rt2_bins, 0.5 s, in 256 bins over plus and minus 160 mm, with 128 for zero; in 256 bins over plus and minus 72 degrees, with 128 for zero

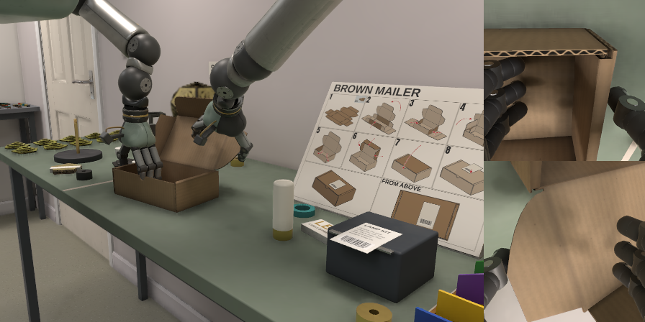R 465 -125 125, 54 50 -68, -21 86 46, 88, tips 0 -54 145, 23 52 146, 0 52 147, -23 52 146. L 372 74 33, 2 9 -100, 13 99 9, 71, tips 0 47 145, 23 -42 147, 0 -42 147, -23 -42 147. Base. Camera -326 -729 322, 80 56 -23, 57 -82 0

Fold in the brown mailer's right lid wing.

0 128 128 128 128 128 128 77 128 128 128 128 128 128 128 128 128 128 128 128 125 125 117 129 128 128 103 128 125 128 128 128 128 128 128 128 128 128 128 128 128 128
